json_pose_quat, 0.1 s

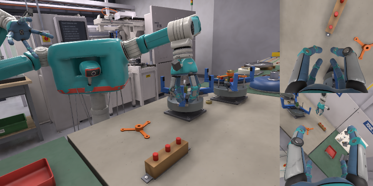R 368 -80 399, 40 79 -46, 85 -51 -15, 126, tips 0 -73 123, 72 0 123, 0 72 123, -72 0 123. L 485 474 161, 16 4 -99, 36 -93 3, 34, tips 0 24 123, 23 0 123, 0 -24 123, -23 0 123. Base. Camera 982 368 330, -96 -8 -27, -6 99 -9
{"right": {"position": [0.368, -0.080, 0.399], "rotation": [0.308, -0.763, -0.386, -0.416], "gripper": 0.126, "thumb": [0.000, -0.073, 0.123], "index": [0.072, 0.000, 0.123], "middle": [0.000, 0.072, 0.123], "ring": [-0.072, 0.000, 0.123]}, "left": {"position": [0.485, 0.474, 0.161], "rotation": [0.003, -0.979, -0.184, -0.083], "gripper": 0.034, "thumb": [0.000, 0.024, 0.123], "index": [0.023, 0.000, 0.123], "middle": [0.000, -0.024, 0.123], "ring": [-0.023, 0.000, 0.123]}, "base": [0.000, 0.000, 0.000]}

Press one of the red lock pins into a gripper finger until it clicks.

{"left": {"position": [0.519, 0.453, 0.126], "rotation": [0.005, -0.976, -0.192, -0.101], "gripper": 0.035, "thumb": [0.000, 0.024, 0.124], "index": [0.024, 0.000, 0.123], "ring": [-0.024, 0.000, 0.122]}}
